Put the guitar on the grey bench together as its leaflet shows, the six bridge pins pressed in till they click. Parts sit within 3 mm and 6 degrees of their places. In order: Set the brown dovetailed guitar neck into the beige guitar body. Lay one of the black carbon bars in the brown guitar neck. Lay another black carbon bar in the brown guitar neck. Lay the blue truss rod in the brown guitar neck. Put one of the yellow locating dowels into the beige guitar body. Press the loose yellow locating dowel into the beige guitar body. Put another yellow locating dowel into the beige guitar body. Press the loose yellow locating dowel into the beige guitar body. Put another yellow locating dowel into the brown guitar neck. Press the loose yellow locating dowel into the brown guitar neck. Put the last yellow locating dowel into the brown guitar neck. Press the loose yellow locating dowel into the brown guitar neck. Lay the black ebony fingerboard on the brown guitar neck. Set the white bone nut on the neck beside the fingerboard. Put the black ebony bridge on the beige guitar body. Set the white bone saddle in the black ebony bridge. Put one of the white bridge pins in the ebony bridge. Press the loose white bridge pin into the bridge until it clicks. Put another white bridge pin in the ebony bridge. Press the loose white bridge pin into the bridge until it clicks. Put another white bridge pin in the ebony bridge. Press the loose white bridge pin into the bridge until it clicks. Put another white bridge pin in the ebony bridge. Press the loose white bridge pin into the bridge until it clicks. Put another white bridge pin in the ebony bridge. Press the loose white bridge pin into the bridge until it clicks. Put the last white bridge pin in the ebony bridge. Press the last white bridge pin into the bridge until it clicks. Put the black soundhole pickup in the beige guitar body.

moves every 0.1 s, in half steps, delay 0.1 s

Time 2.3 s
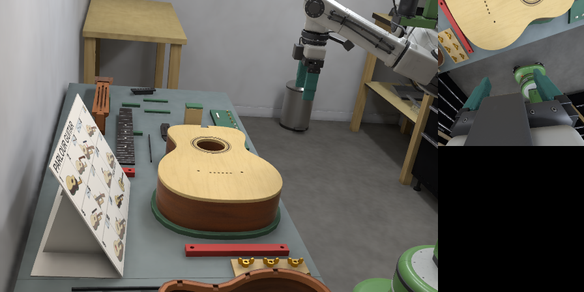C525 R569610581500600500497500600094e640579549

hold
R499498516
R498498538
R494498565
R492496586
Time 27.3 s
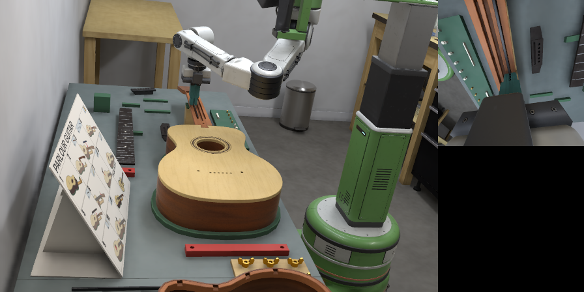C525 R496667690500600501402500483003e548618626

R502498499
hold
R500500500
R500502500
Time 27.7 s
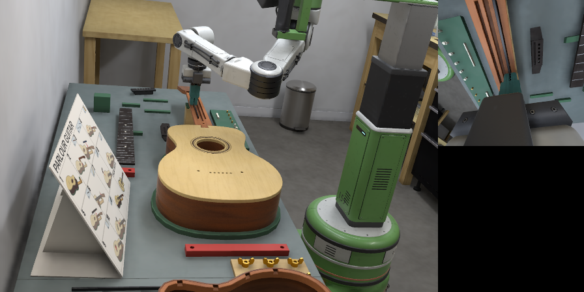C525 R497667690500600500402500483003e548618626

R500502500
R500502500
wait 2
R500500500500500500510
R500500500500500500507
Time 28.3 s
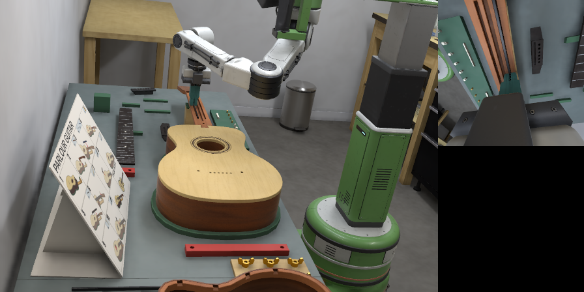C525 R497667690500600500402500483003e548618626

hold
hold
hold
hold
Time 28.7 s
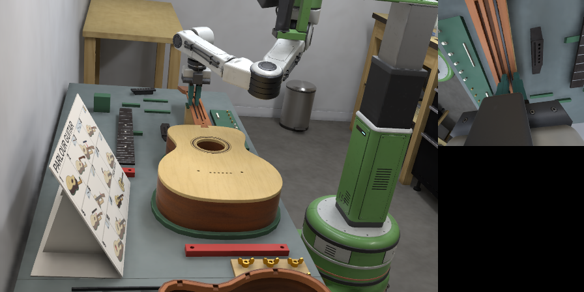C525 R496667690500600500402500483010e548618626

hold
hold
R500476500
R500456500
R501464502
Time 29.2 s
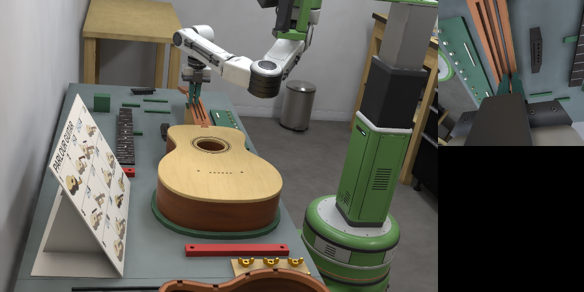C525 R496663690500600500402500483010e547616626

R501486502
hold
hold
hold
B501502500
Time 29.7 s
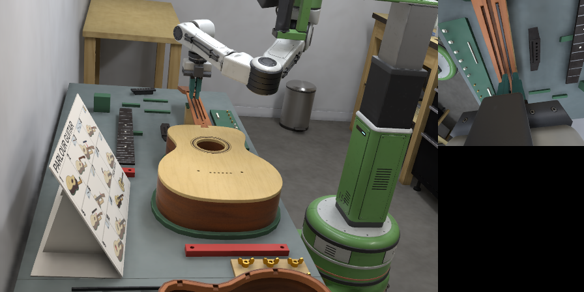C525 R497661690500600500402500483010e547615626

B502508500
B504518500
R500500497 B506527500
B509535500
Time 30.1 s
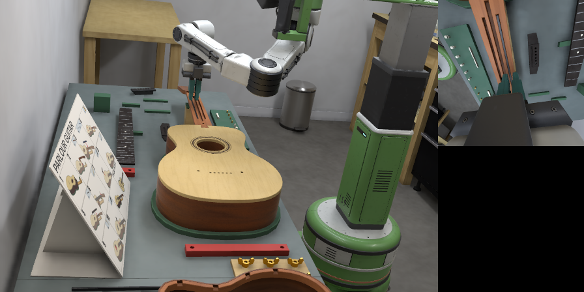C525 R496661683500600500402500483010e546615619

B511543500
B512550500
B513555500
B514559501
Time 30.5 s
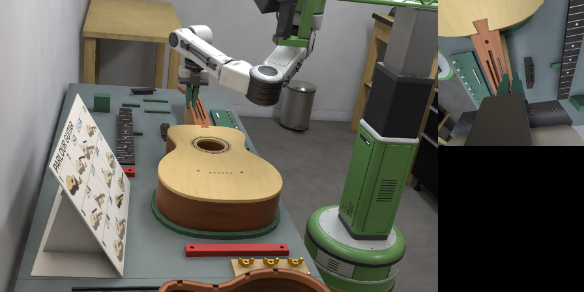C525 R494661661500600500402500483010e545615597

B515563501
B516565500
B516565500
B515563500
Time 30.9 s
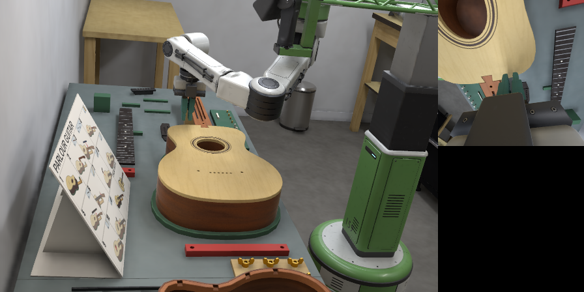C525 R492661631500600500402500482010e543615567

B514561500
B514558500
B513553501
B511546501
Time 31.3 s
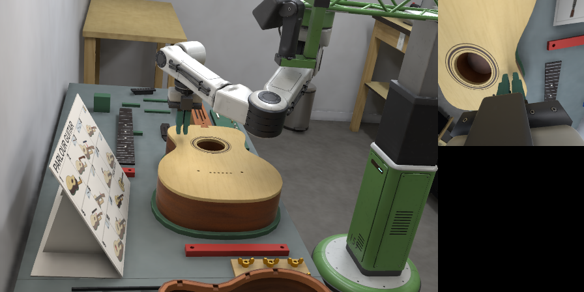C525 R490661605500600500402500482010e541615541

B509539500
B508531500
B506522500
B503513500
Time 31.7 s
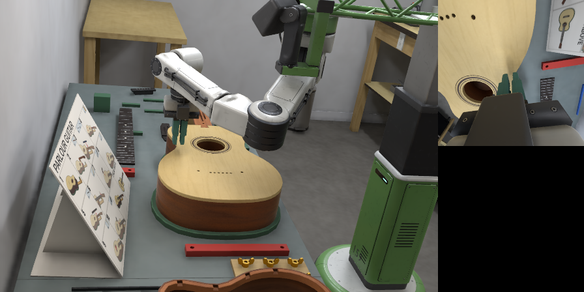C525 R489661590500600500402500482010e540615526

hold
hold
hold
hold
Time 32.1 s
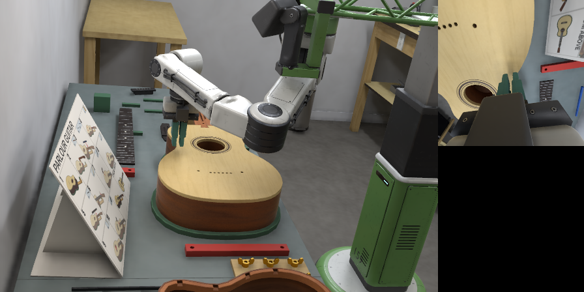C525 R489661589500600500402500482010e540615525

hold
R499500471500512500512
R495500437500524500500
R493500407500536500500
R490500392500544500500e571484479
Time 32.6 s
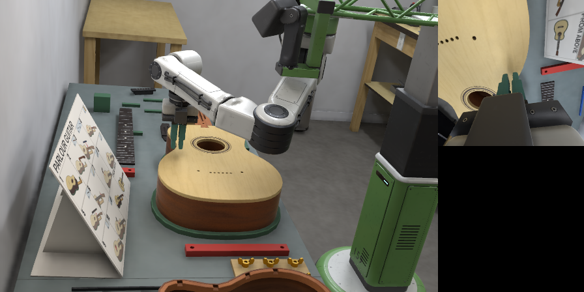C525 R489661581500600500400500494010e548615523

R490500382500548500500e569482483
R491500379500548500500e562486488
R491500379498548501500e550500494
R491502379498548501500
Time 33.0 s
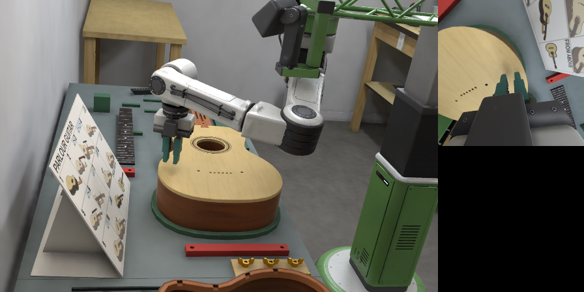C525 R486662556500600501404500527022e561612520

R489502380500548500500
R489502380498548501500
R489506380498550501500
R491508379498550501500
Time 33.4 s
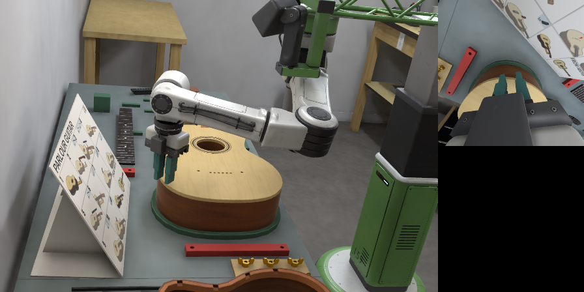C525 R484662531500600500419500558022e566612520

R489508380498548501500
R490508382498548501500e481502501
R489510383497548500500
R488512382497548500500
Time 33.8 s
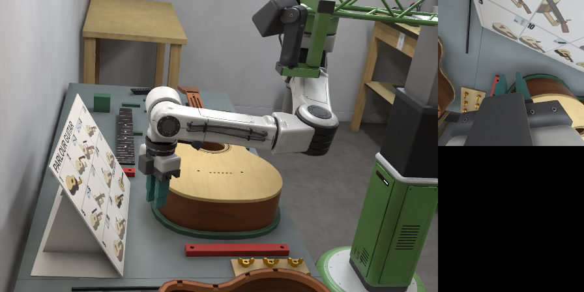C525 R482664505500600501444499583022e563612520

R488512382498550501500
R490518385498548501500e437500508
R491544404498540501500e433518513
R491570431498528501500e441528517
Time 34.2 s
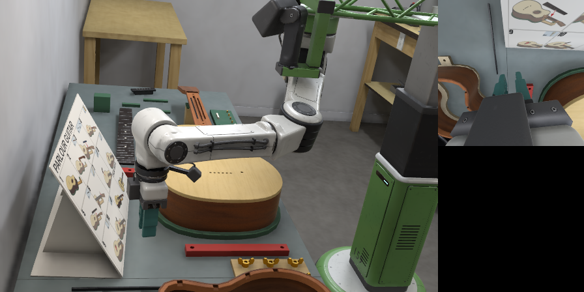C525 R480668481500600501474499597022e551612522

R494576463497516500500
R496562488
R496536501
R498514501
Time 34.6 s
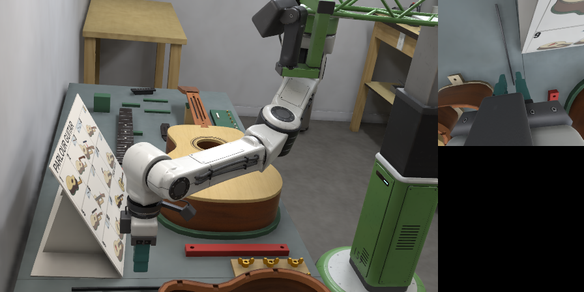C525 R480682474500600500484500599022e545617524

hold
hold
hold
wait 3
R497510500
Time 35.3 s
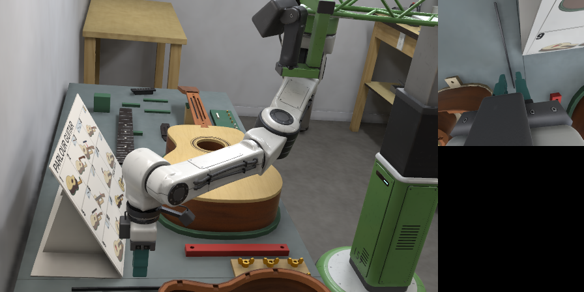C525 R480683474500600500484500599022e545617524

R494524499
R492538499
R490542497500498500500
R495534496
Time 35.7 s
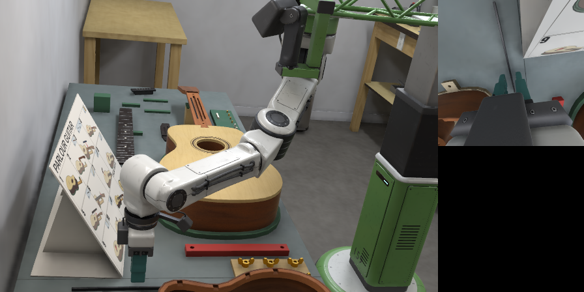C525 R478689474500600500484500599022e541620526

R496524498
R500514500
R500508500
R500504500
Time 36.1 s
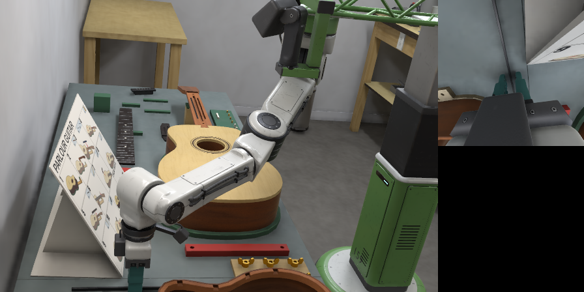C525 R478693473500600500483500599022e539622527

hold
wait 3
R500498500
R500496500
hold
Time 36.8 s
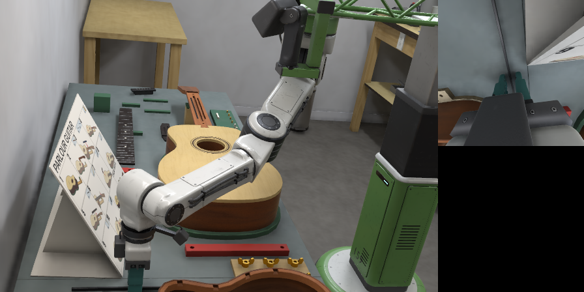C525 R478694473500600500483500599022e539622527

hold
hold
R500500500501500502478
hold
R500500500500500500500
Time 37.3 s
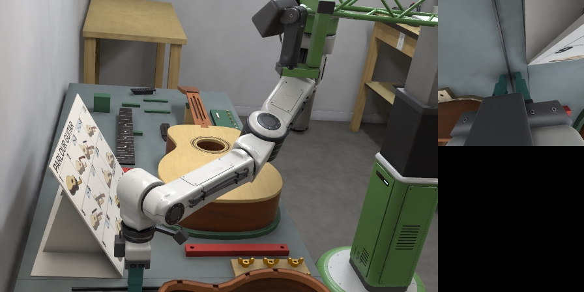C525 R478694473500600500483500599022e539622527

hold
hold
hold
hold
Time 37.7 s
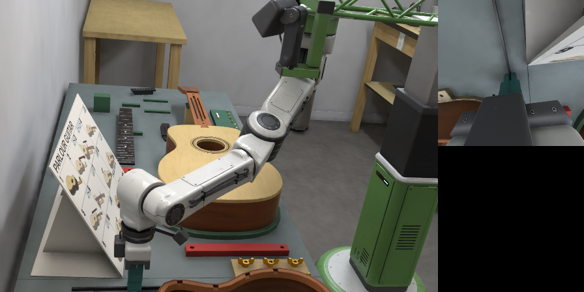C525 R478694473500600500483500599003e539622527

hold
R501490502
R501476502
R508450501
R520418503
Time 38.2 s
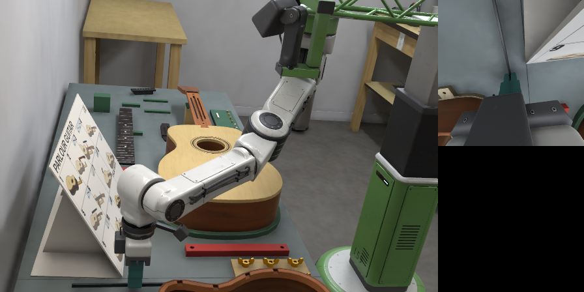C525 R478689473500600500483500599003e542620526

R541400510
R565402520e600466471
R581414536e613474477
R584422551502502499500e616484487
